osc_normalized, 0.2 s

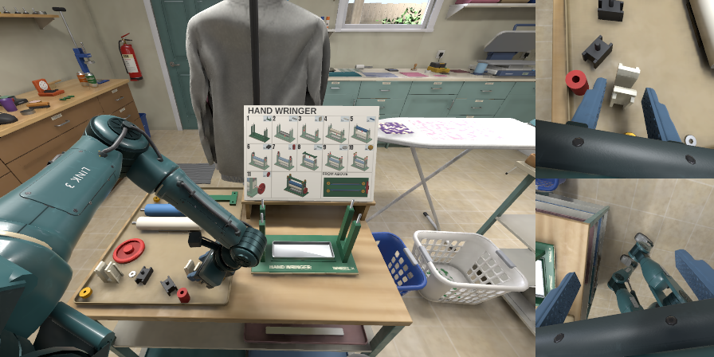R 337 -300 355, 0 0 -100, -69 -72 0, 110. L 331 310 64, -5 71 -71, 100 7 -1, 42. Base. Head 21 36. Camera 111 32 577, 75 29 -59, 36 -93 0

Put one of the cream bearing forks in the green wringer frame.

[0.000, 0.000, 0.000, 0.000, 0.000, 0.000, -1.00, -0.005, 0.047, -0.046, 0.000, 0.000, 0.000, 0.23, 0.000, 0.000, 0.000, 0.000, 0.000]
